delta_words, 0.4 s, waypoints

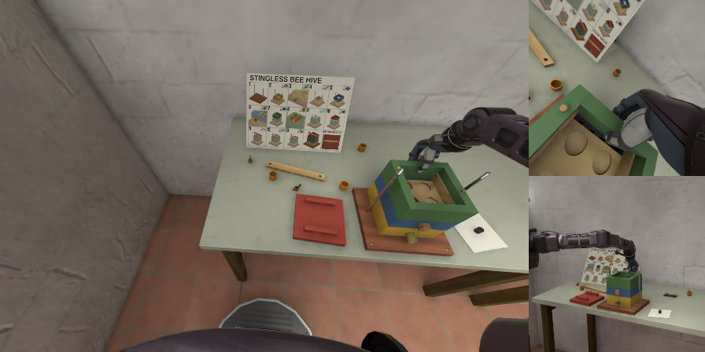R 454 469 388, -3 96 -28, 7 29 96, 17, tips 12 24 104, 20 54 105, 5 54 105, -9 36 47, -18 35 43. Base. Camera 647, 0 80 60, 100 0 0

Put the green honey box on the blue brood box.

R right 0 tipaway 0 open 13t500493500i500508500m500508500r500500501l500500501
